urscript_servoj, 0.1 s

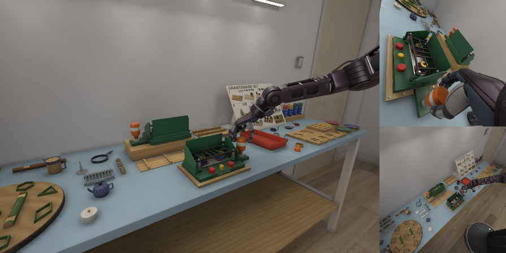R joints 32 58 -52 90 53 -41 16, 508 -296 86, -1 0 -100, 97 25 -1, 42, tips 13 12 104, 20 66 105, 6 67 105, -8 34 54, -18 33 49. Torso joints 753. Base. Camera 271 390 355, 56 -78 -29, -81 -58 -1
servoj([0.5662, 1.0207, -0.9117, 1.5743, 0.9229, -0.7134, 0.2875])
rq_move(121)
set_thumb([0.013, 0.012, 0.104])
set_index([0.020, 0.066, 0.105])
set_middle([0.006, 0.067, 0.105])
set_ring([-0.008, 0.034, 0.054])
set_little([-0.018, 0.033, 0.049])
set_torso([0.753])
set_base([0.000, 0.000, 0.0000])

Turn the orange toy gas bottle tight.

servoj([0.6722, 1.0170, -0.9897, 1.3975, 1.4929, -0.6981, -0.5313])
rq_move(120)
set_thumb([0.012, 0.012, 0.104])
set_index([0.021, 0.067, 0.105])
set_middle([0.005, 0.067, 0.105])
set_ring([-0.008, 0.034, 0.055])
set_base([0.000, 0.000, -0.0001])
